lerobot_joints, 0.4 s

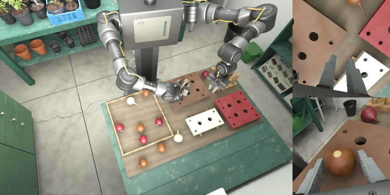R joints 81 -7 -108 73 -35 48 -136, 364 182 80, -69 53 -49, 61 79 0, 59. L joints 120 41 -123 114 -70 15 103, 485 310 168, 0 0 -100, 83 56 0, 19. Torso joints 779. Base. Camera 963 -170 1068, -47 8 -88, 16 99 0
{"right_j1.pos": 81.4, "right_j2.pos": -6.5, "right_j3.pos": -107.6, "right_j4.pos": 72.7, "right_j5.pos": -34.6, "right_j6.pos": 47.5, "right_j7.pos": -136.4, "right_grip.pos": 54, "left_j1.pos": 119.7, "left_j2.pos": 41.2, "left_j3.pos": -122.6, "left_j4.pos": 114.1, "left_j5.pos": -69.9, "left_j6.pos": 15.1, "left_j7.pos": 103.2, "left_grip.pos": 17, "t1.pos": 779.1, "forward.pos": 0.0, "left.pos": 0.0, "turn_left.pos": 0.0}

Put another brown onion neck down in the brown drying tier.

{"right_j1.pos": 81.8, "right_j2.pos": -6.2, "right_j3.pos": -107.4, "right_j4.pos": 73.0, "right_j5.pos": -34.7, "right_j6.pos": 47.8, "right_j7.pos": -136.2, "right_grip.pos": 53, "left_j1.pos": 119.9, "left_j2.pos": 41.9, "left_j3.pos": -122.8, "left_j4.pos": 113.9, "left_j5.pos": -70.1, "left_j6.pos": 15.1, "left_j7.pos": 102.3, "left_grip.pos": 17, "t1.pos": 779.1, "forward.pos": 0.1, "left.pos": 0.0, "turn_left.pos": 0.0}
